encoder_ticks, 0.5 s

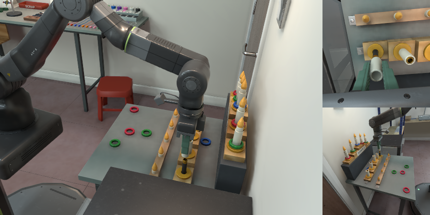R joints 82 55 51 0 73 0, 83 -660 130, 0 0 -100, 99 14 0, 21. Torso joints 420. Base. Camera -545 -816 680, 78 30 -54, 38 -93 4
2985,2677,2632,2049,2884,2043,21,420,0,0,2048

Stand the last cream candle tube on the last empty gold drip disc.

2986,2682,2632,2047,2877,2043,18,420,0,0,2048
